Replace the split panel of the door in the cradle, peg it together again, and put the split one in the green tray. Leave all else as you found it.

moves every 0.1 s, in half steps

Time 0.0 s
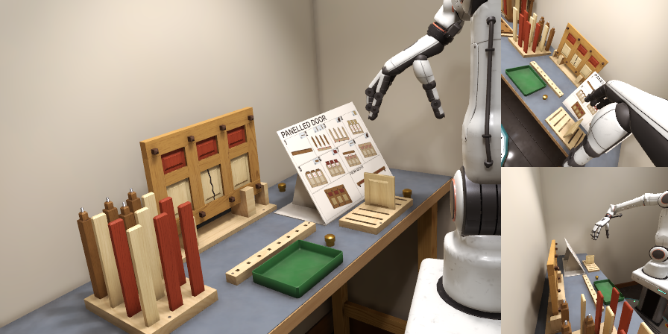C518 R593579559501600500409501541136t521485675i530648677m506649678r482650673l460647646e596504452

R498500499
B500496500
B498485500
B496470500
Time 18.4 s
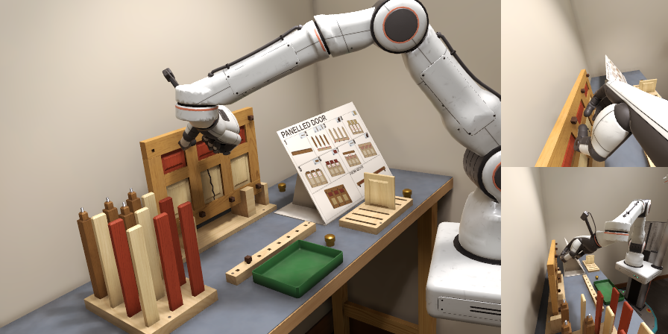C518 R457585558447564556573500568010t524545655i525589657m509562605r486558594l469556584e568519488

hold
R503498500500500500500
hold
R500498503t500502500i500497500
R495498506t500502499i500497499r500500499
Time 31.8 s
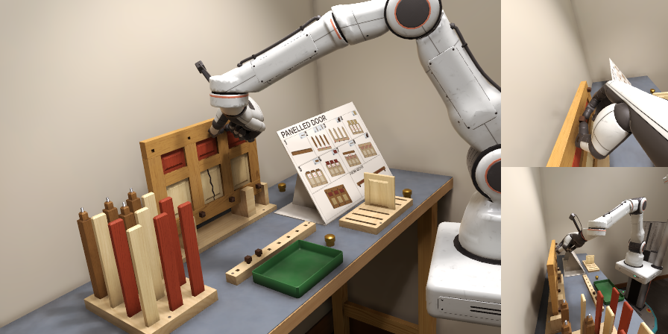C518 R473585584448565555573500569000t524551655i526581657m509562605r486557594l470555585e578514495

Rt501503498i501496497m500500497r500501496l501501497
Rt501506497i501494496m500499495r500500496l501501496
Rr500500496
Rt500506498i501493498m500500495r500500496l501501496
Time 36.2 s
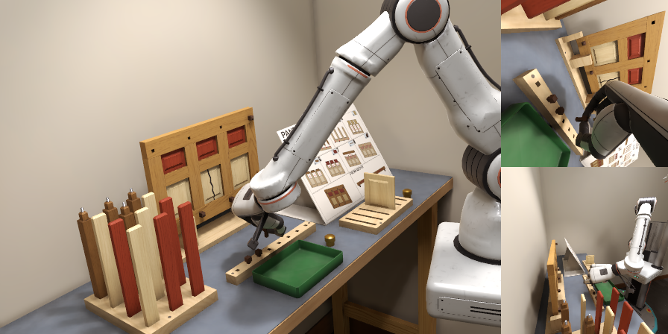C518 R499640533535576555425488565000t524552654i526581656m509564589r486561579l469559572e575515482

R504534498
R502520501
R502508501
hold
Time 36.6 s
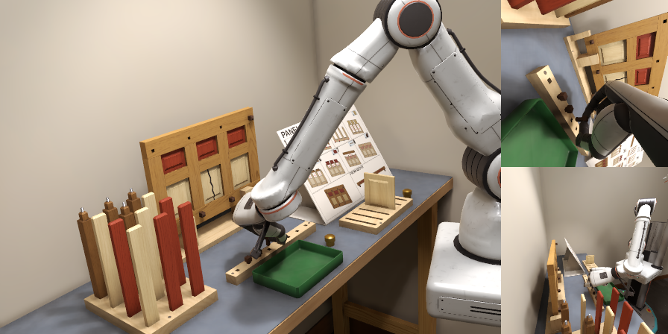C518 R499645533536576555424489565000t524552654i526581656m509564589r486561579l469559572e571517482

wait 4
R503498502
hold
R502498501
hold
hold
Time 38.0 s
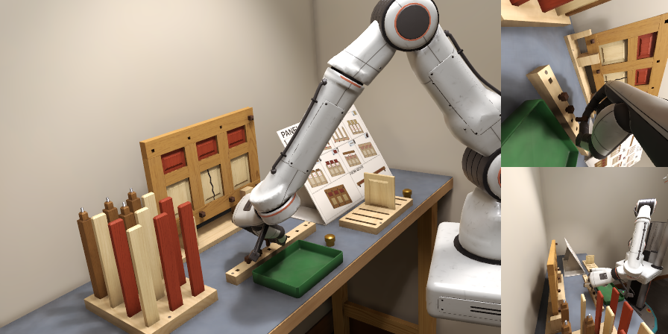C518 R499645533537574556425489565000t524552654i526581656m509564589r486561579l469559572e569518481

R504510501
R502510501503500500500
R502508501
R503508500
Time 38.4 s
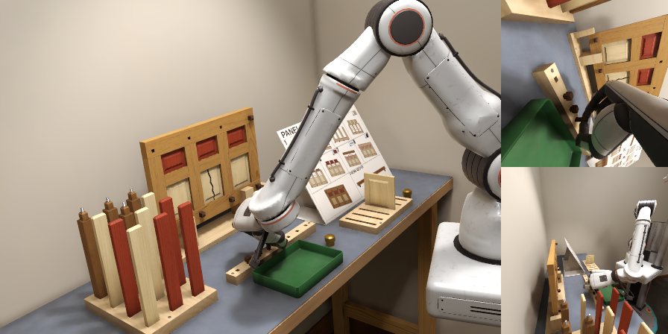C518 R499648534538573557425488565000t524552654i526581656m509564589r486561579l469559572e567520481

R503504500
R502502501
Rt502506498
hold
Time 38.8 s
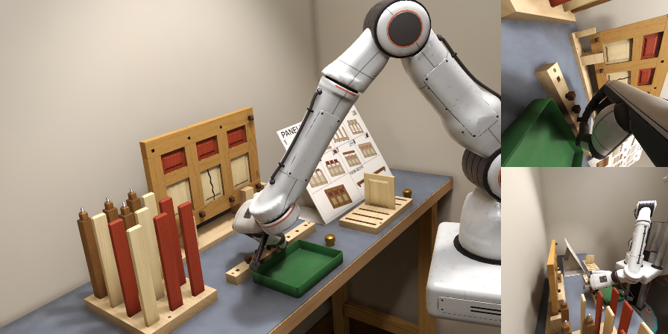C518 R499649534538573557425488565000t524552654i526581656m509564589r486561579l469559572e566520481

hold
R503500500
R503504500
R502506501
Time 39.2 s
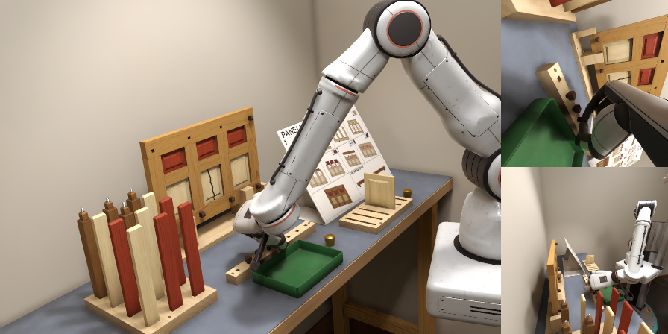C518 R499649533538573557425488565000t525552654i526581656m509564589r486561579l469559572e566521481

R502504501t501505498i501495498
R502502501t500502499i500498499
Rt500499500i500501500
Ri500501500
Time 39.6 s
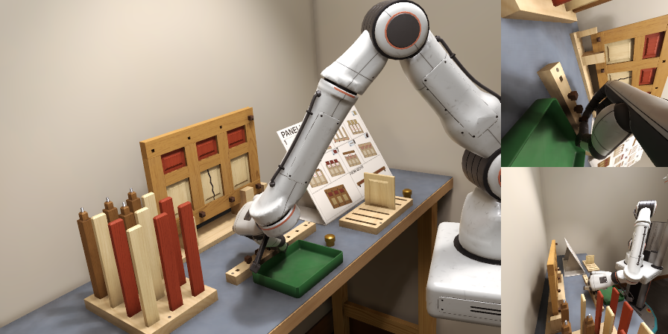C518 R499650533538573557425488565000t525551654i526581657m509564589r486561579l469559572e565521481

Rt501498500i500502500
Rt501497500i500502500
Rt501497500i500502499
Rt501497500
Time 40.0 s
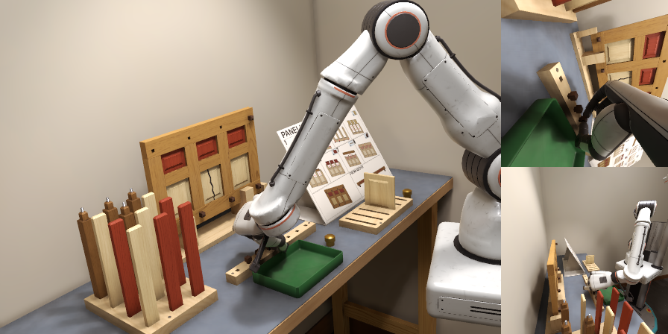C518 R499650534538573557425488565003t525550654i526584657m509564589r486561579l469559572e565521481

Rt501497501
Rt501497501
R503496500t501495501i500503500m500500501r500500501l500500501
R504480501t500493501i499503500m500499507r500499502l500499502
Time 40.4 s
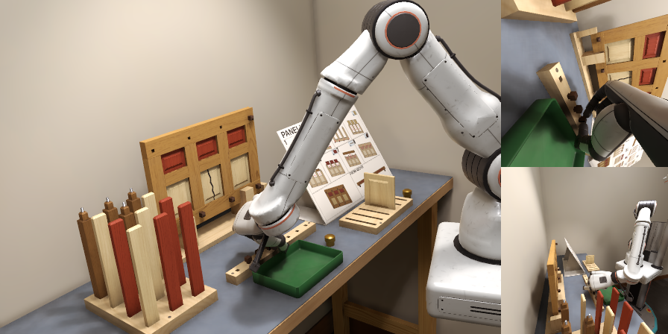C518 R499650533538573557425488565007t525547654i526586656m509564589r486561579l469559572e566521481

R505456504500502503500t500494501m500499508r500497509l501497508
R511424516499508512500t499499500m500500508r500498506l501498505
R521400532498516522500t500502500i500501501m500500508r500496506l501498507
R533386549497524533500m500500503r500498505l501499506
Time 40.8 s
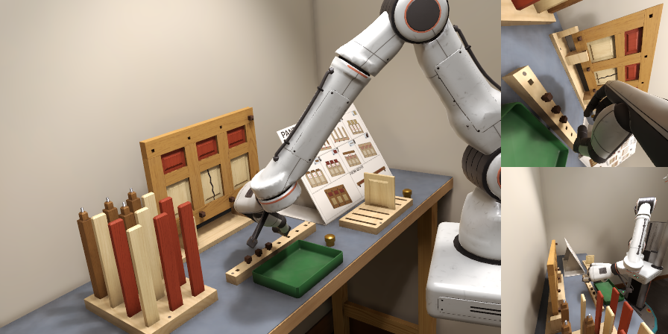C518 R501635537535577554430482570012t525543655i525588656m509563599r486558587l469557579e577514483

R537382559497530543500t500502500m500500503
R540384566496534548500m500500503r500500503
R536392568498534549500r500501502
R529400573498536552500r500501502
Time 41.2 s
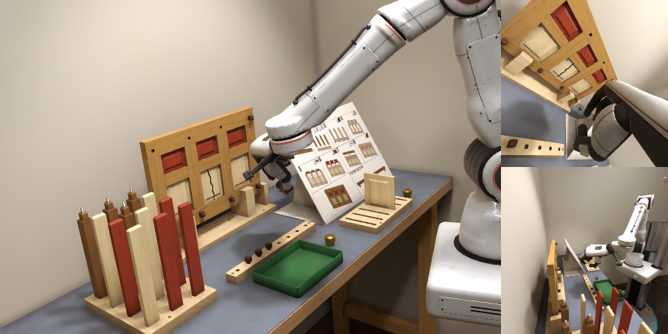C518 R508611550517588545458465584010t525545655i525589657m509563603r486556592l470556584e600506485

R523414574498538554500m500499502
R514428579497542559500
R507442582498544562500
R498458584496544563500
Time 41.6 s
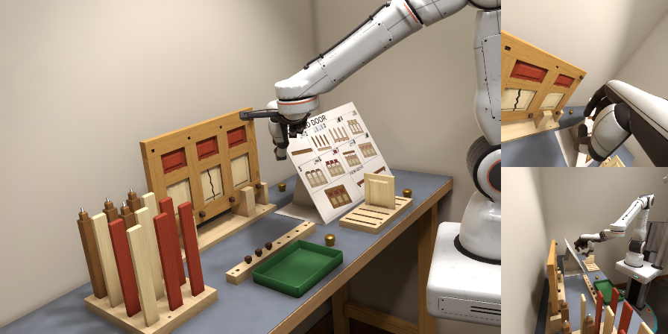C518 R509595566489591540503460591009t525545655i525589657m509562605r486557593l470556584e610504485

R492470585498544564500
R487476589498548567500
R486478586497546566500
R485480585497544566500
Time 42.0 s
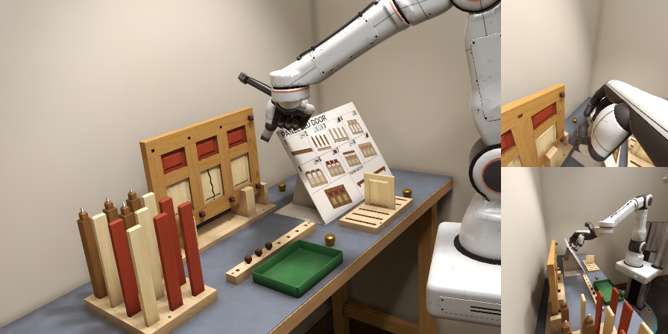C518 R506589583464582545545474585009t525545655i525589657m509562605r486557593l470556584e604505489

R483482578496542560500
R474486566498532544500
R468492551500518526500
R471498533501508511500
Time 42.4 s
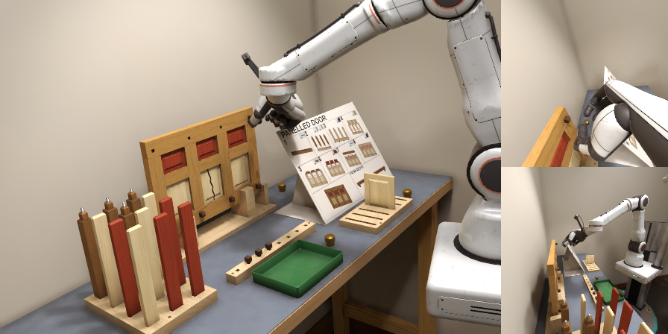C518 R500585601448565555572500569009t525545655i525589657m509562605r486557593l470556584e596507495

R480498520
R491498508
hold
hold
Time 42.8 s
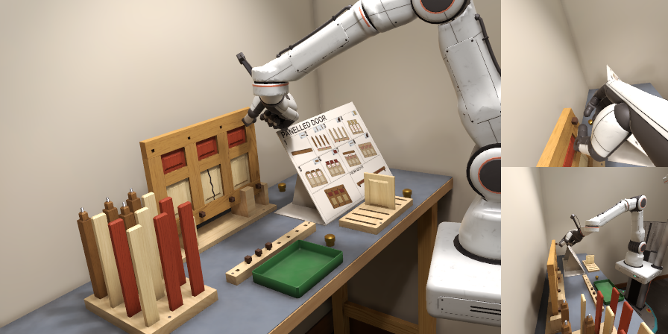C518 R497585604447564556573501568009t525545655i525589657m509562605r486557593l470556584e593509497

hold
hold
R501500498
R501500496
hold
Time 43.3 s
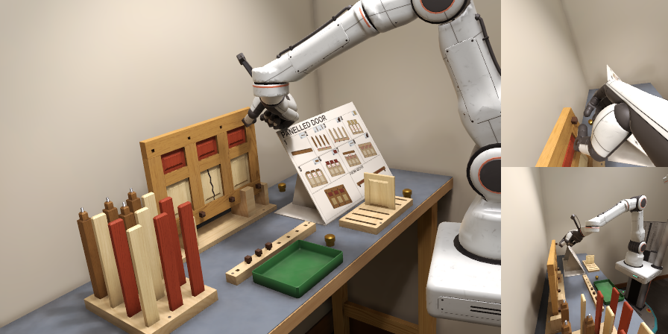C518 R497585603447564556573500568009t525545655i525589657m509562605r486557593l470556584e593509497

hold
hold
R499498504495498496500
R493498509491498493500t500502500i500498500
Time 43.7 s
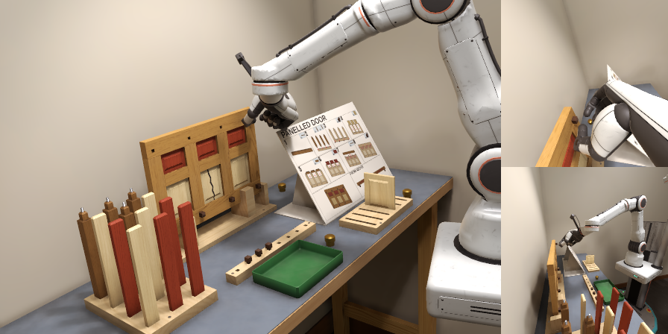C518 R496585603448565555573500569009t525545655i525589657m509562605r486557593l470556584e593509497

R486500515492500494500t500502499i500497499
R483500515494500495500t500502500i500498500
R487500513t500501500i501498499
R493498509i500498500
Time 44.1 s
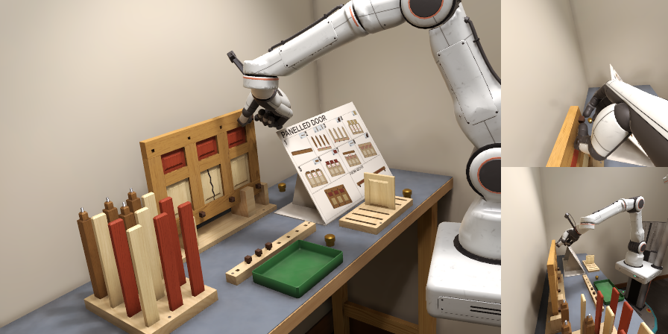C518 R493586606450570551573501569006t525547654i525587657m509562605r486557593l470556584e589511500

R498498503t499504500i500495500
hold
Rt500504500i501495500
Rt501503500i501495500
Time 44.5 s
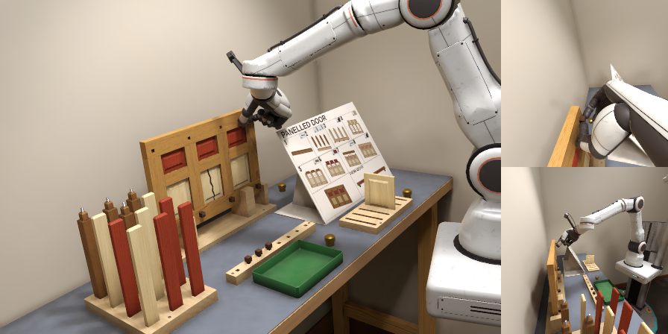C518 R492586607450570551572501569000t524550655i526582657m509562605r486557593l470556584e588511500

Rt500499500i500498499
Rt500502498i500497497m500500498r500500498l500500498
Rt501505497i501494496m500499495r500500496l501500496
Rt501507497r500500496
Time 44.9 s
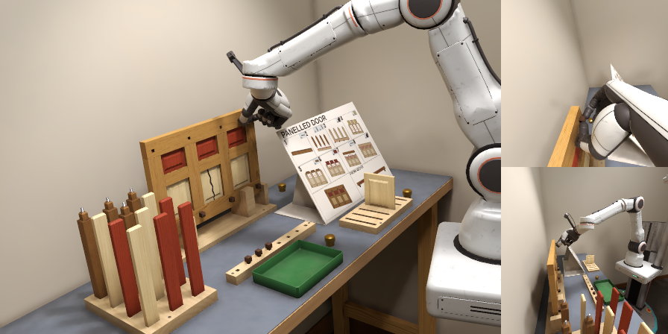C518 R492586607450570551572501569000t524551654i526580656m509561602r486557590l470556581e588511500

R506498495t501507497i501494497m500500495r500500496l501501496
R511498493t501505498i501495498m500500497
R509498495t500501499i500498499m500500501r500500501l500500501
R504498498t500499500i500501500m500500503
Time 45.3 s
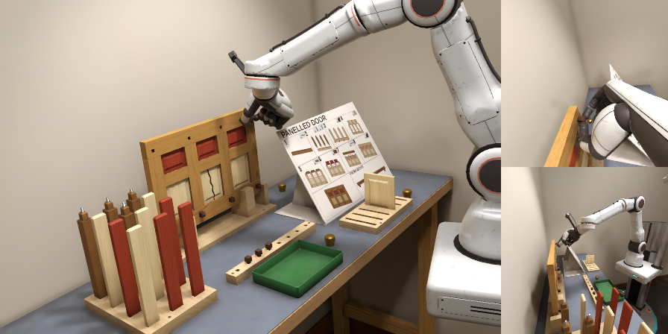C518 R494586606450570551572501569000t524550654i526581656m509561599r486557589l470556580e589510499

Rt500498500
Rt500498500i500502500r500500501
Rt500498500i500502500
Rt500498500
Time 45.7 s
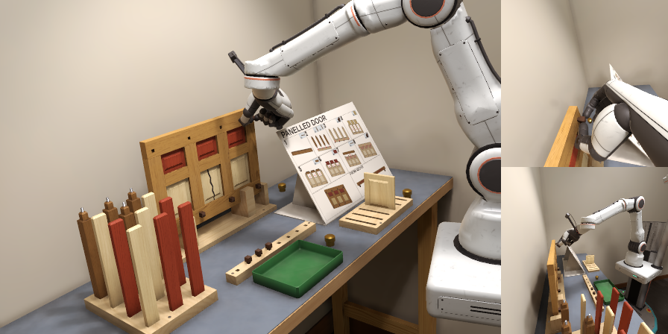C518 R493586606450570551572501569004t524548654i526583656m509561601r487557590l470556581e589510499

Rt500499500i499502500m500500502r500500501l500500502
Ri499502500m500500503r500500502
R499498502r499500503l500500502
R496498505t500504501i500497501m499501503r499500503l500499502
R498498503t500506501i500495501
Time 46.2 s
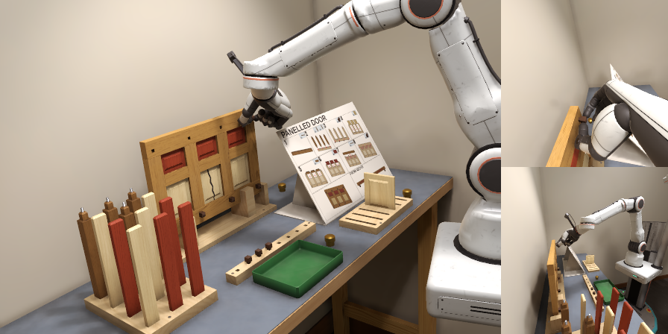C518 R493586607450570551572501569003t524549654i525584657m509562605r486557593l469555584e588511500

Ri501495500
Rt500499500
Rt501501498i501496497m500500499r500501499
Rt501504497i501494496m500500495r500500496l501501497
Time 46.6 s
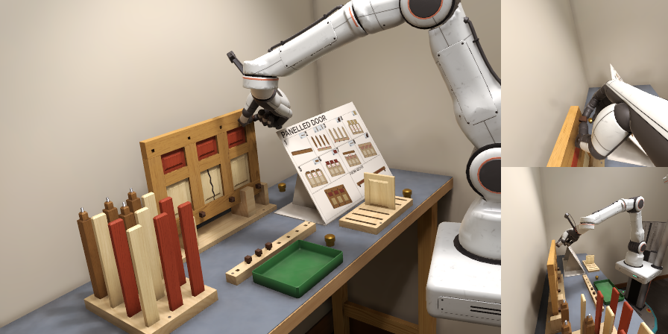C518 R493586607450570551572501569000t525550654i526581657m509562605r486557593l469555584e588511500

Rt501508496i501493496l502501496
R506498495m500500495r500500496
R513498490m500500496r500500496l501501496
R525498481m500500496r500500496
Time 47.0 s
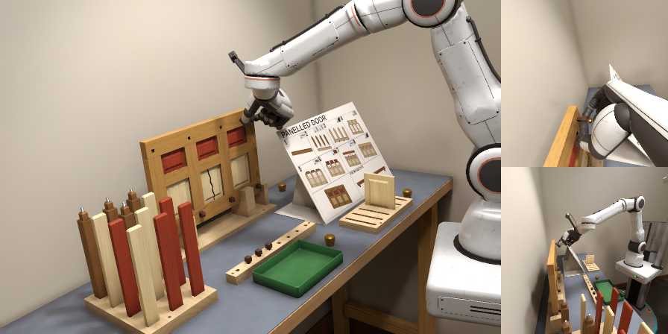C518 R494586605450570551572501569000t525551654i526581656m509562598r486557588l470557579e589510499

R532498472501498498500m500500496r500501496l500501497
R533500465501494493500m500500496r500501496l500501497
R529508457501488483500m500500496r500501496l500501497
R519516444503478467500m500500496r500501496l500501497
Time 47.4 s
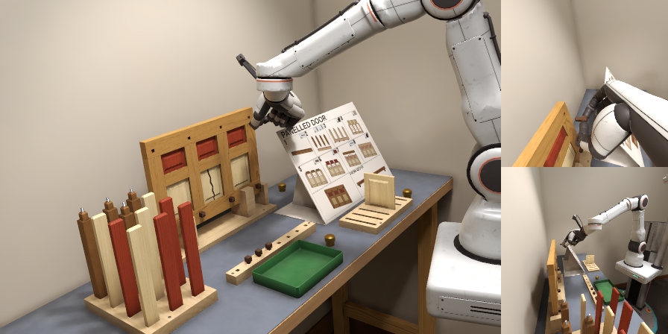C518 R501587597453574549567494574000t525552654i526581656m509562593r486558583l469558575e596507495

R510522429504468452500m500501496l500501497
R503528418504460442500r500502498
R498534415504456437500
R496534414505454435500m500501499r499502498l500501499
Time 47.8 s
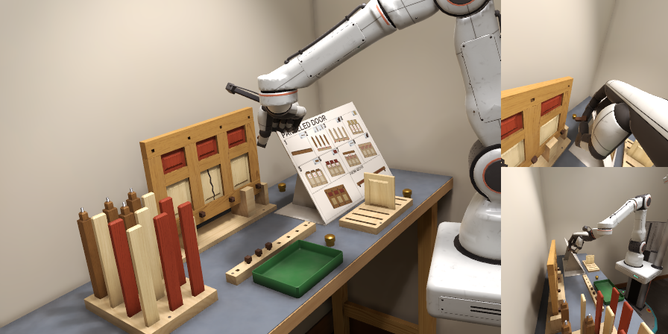C518 R502594579475588541534468589000t525552654i526581656m509563590r486560580l469559573e599506490

R495536415505454438500
R496544414505454435500
R498554418504454437500
R497570422502454436500
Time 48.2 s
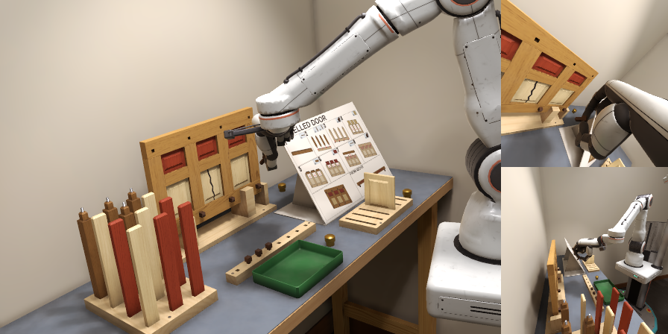C518 R503603562502591541490459591000t525552654i526581656m509564589r486560579l469560572e598506487

R501582427504454437500
R502596433504454437500
R504606437502456438500
R506610444503460444500
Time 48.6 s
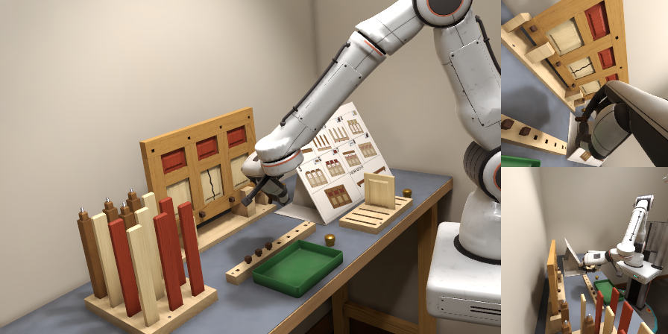C518 R505626546532579552439476575000t525552654i526581656m509564589r486560579l469560572e587510486

R506602454503466454500
R506586469499476469500
R504560485498488486500
R504538495
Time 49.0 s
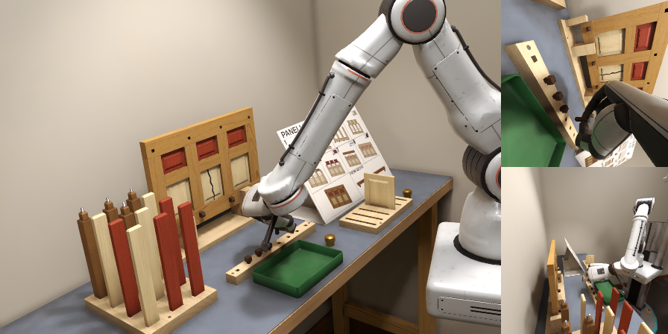C518 R506641541540571558425489565000t525552654i526581656m509564589r486560579l469560572e574515484

R503522500
R502508501
R502502501
hold
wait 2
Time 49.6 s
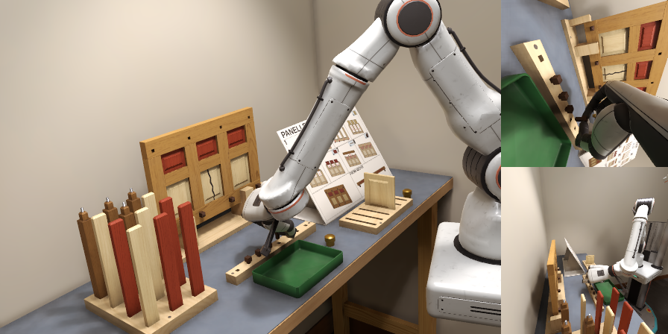C518 R506644541539572558425489565000t525552654i526581656m509564589r486560579l469560572e572517484

hold
R503498502
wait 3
R502500501
R502502501498500499500
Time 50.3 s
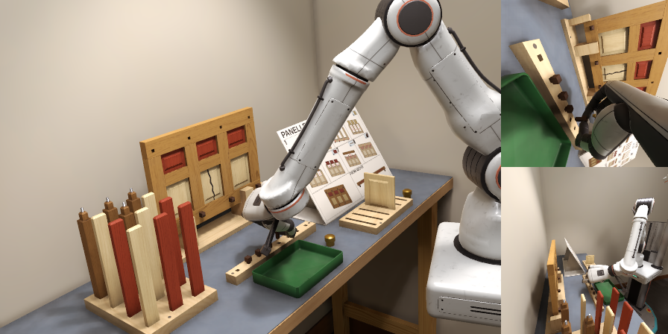C518 R506644541539572558425489565000t525552654i526581656m509564589r486560579l469560572e572516484

R502504501
R503506502500500497500
R503508502498498496500
R503510502
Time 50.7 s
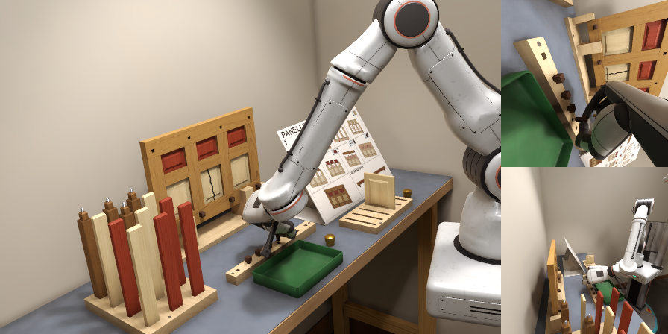C518 R506646541541571557424492564000t525552654i526581656m509564589r486560579l469560572e571517484

R503510502
R502510501
R502506501
R502504501
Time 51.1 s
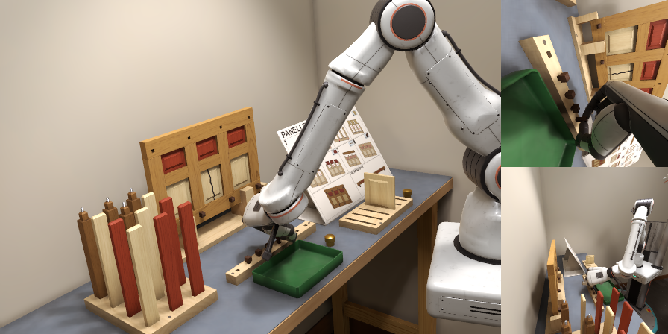C518 R506648541541571557424492564000t525552654i526581656m509564589r486560579l469560572e570518485

R503502500
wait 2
R502498501
hold
R502500501
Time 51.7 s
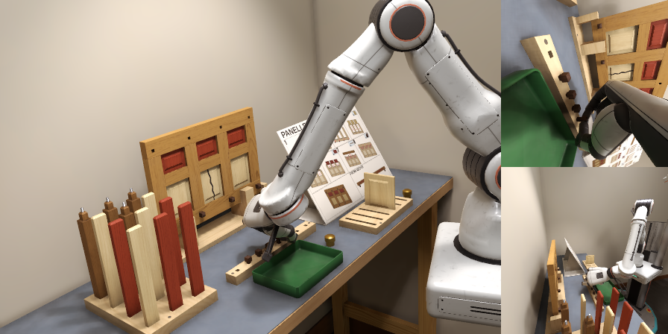C518 R506649541541571557424492564000t525552654i526581656m509564589r486560579l469560572e569518485

R502502501
R502504501
R503506500
Rt500503499i500497499
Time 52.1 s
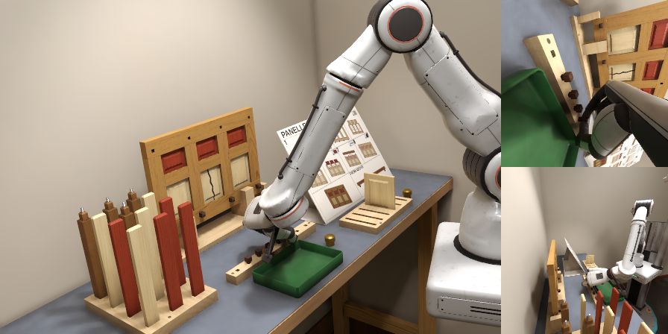C518 R506650541541571557424492564000t525552654i526581656m509564589r486560579l469560572e568519485

Rt500499500i500499500
R502498501i500501500
Rt500499500i500502500
Rt500498500i500502500
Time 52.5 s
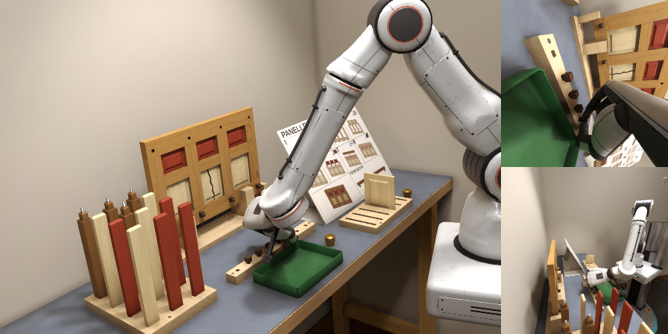C518 R506650541541571557424492564003t525550654i526583657m509564589r486560579l469560572e568519485

Ri500502500
hold
Ri500502500m500498506r500500504l501498504
Rm500499508r500498505l500499505
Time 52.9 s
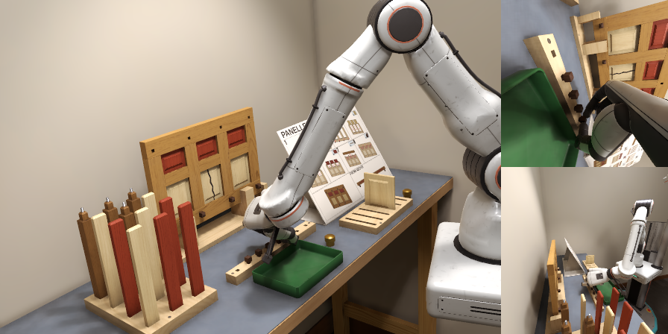C518 R506650541541571557424492564005t525548654i526585657m509563593r486560582l469559574e568519485

Rm500500508r500498510l500498505
R503492500t500497501i499503500m500500509r500498507l501497505
R503480500i499503500m500499507r500500505l502497505
R502460501m500499505r500500503l501500504
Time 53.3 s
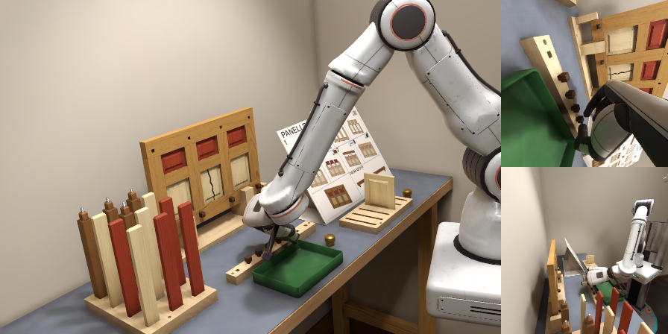C518 R506647541540571557424492564008t525545655i525588657m509562603r486558590l470555581e570518485

R502440501m500500503r500500503l501500502
R503436500l500500503
R503450500r500499502
R502472501
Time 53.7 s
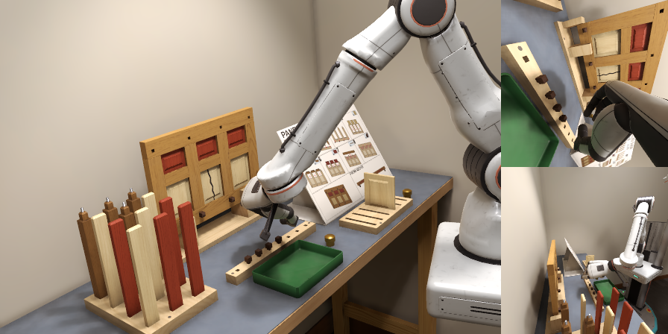C518 R506636541540572557424492564009t524545655i525589657m509562605r486557593l469556584e578513484

R502488501
hold
hold
hold
Rt500496505i500504506m499500506
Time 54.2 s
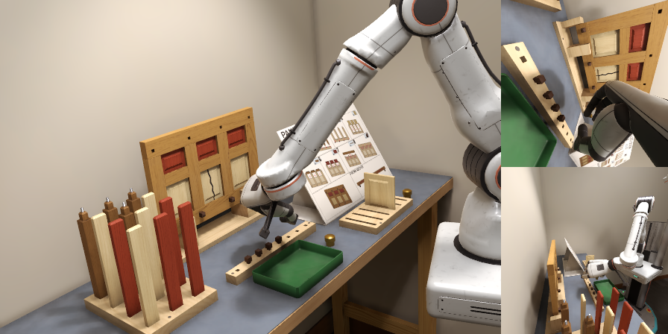C518 R506635541541571557424492564010t524545655i525589657m509562605r486557594l469556584e579513484

Rt500481517i498523519m498505530
Rt499461522i501544521m497535560
Rt501450514i508546512m498566561
Rt499461503i506529501m501578538
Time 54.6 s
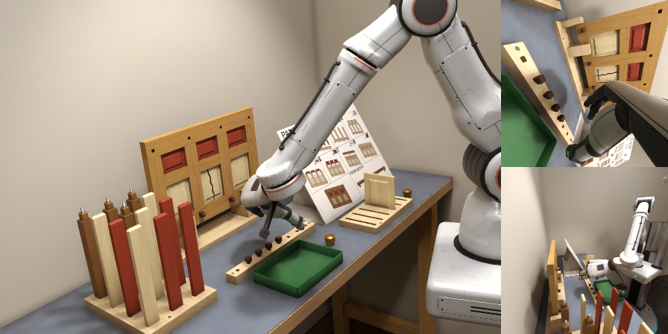C518 R506635541541571557424492564105t525498678i529639679m506610673r486557594l469556584e579513484

Rt497479498i507515498m503545514
Rt497492498m503525501
Ri503504499
hold
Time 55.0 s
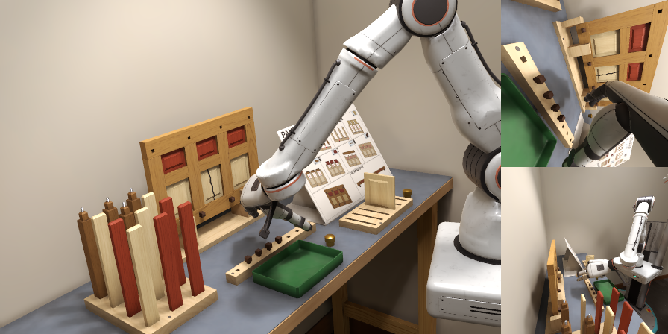C518 R506635541541571557424492564136t522485675i533648677m509648678r486557594l469556584e579513484

Rt500499500
Rm500501500
hold
hold
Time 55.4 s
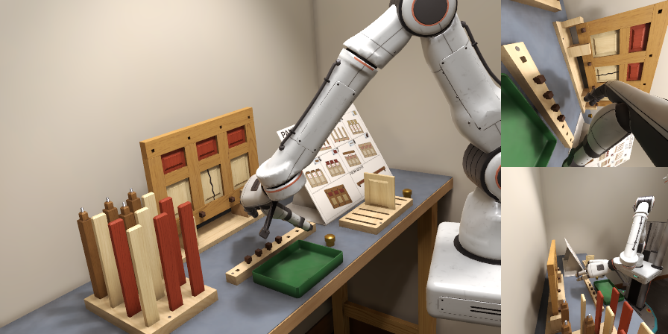C518 R506635541541571557424492564136t521484675i533649677m509649678r486557594l469556584e579513484

R499486504496500502500t500503501i500493501m500496500
R493472509493500502500t500509501i500488501m500491500
R485448516489500507500t500511501i500486501m500488500
R474426523484500511500t500512500i500488500m500488500
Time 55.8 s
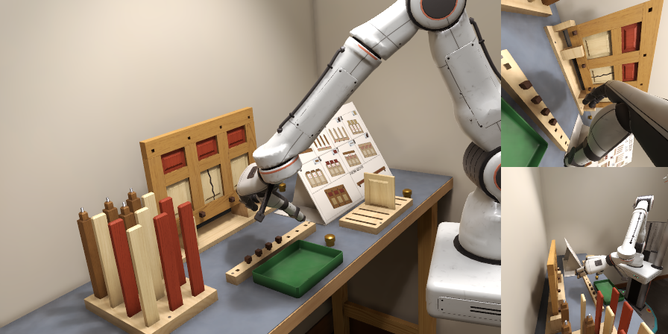C518 R503627544538576553424493565121t522495677i533634678m509638678r486557594l469556584e584511485

R467404530479500514500t500511500i500488500m500488500
R461392533476498517500t500512500i500489500m500488500
R460382535475498519500t500513500i500488500m500488500
R460384535475500519500t500512500i500488500m500488500
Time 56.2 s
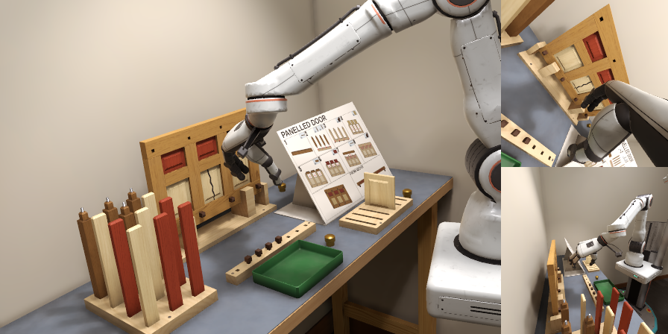C518 R494605550528588538424496565090t522510677i533619678m509623678r486557594l469556584e596507487

R460386535475500519500t500511500i500489500m500488500
R459384536475498519500t500511500i500488500m500488500
R461384538475498519500t500510500i500488500m500488500
R459390536475500519500t500510500i500488500m500488500
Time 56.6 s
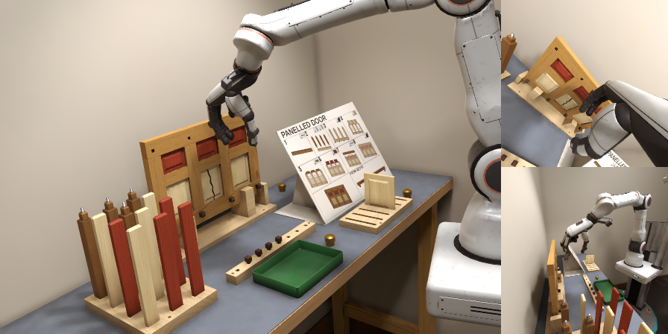C518 R484580557516597521424498565061t522523677i533604678m509607678r486557594l469556584e599506490

R455408538476500517500t500509500i500489500m500488500
R450422545481498515500t500510500i500494500m500494500
R445450548485498513500t500510500i500497500m500495500
R439472552486500512500t500501500i500498500m500498500l501500500
